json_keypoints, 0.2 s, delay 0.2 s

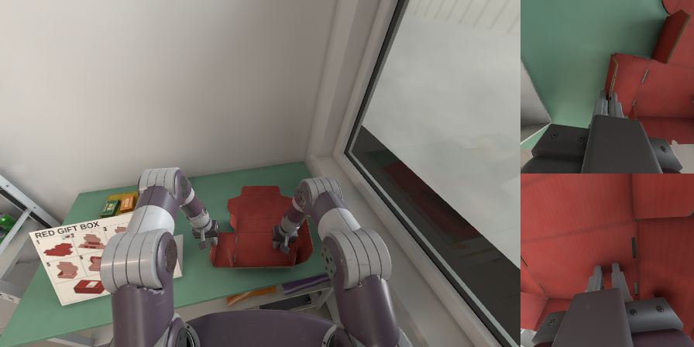R 457 -75 17, -1 20 -98, 2 -98 -20, 19. L 451 203 58, 0 -14 -99, 3 -99 14, 6. Base. Camera 22 2 872, 72 0 -69, 1 -100 0
{"right": {"points": [457.7, -99.7, 134.8, 456.5, -56.0, 21.3, 457.3, -94.4, 13.3]}, "left": {"points": [451.6, 219.7, 176.7, 451.7, 189.6, 59.8, 451.0, 215.7, 56.0]}, "base": [0.0, 0.0, 0.000]}

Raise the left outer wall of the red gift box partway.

{"right": {"points": [457.7, -99.8, 128.1, 456.2, -55.2, 15.0, 457.1, -94.2, 6.6]}, "left": {"points": [454.0, 204.1, 192.0, 453.7, 184.2, 73.0, 453.2, 210.0, 71.5]}, "base": [-0.1, 0.0, 0.000]}
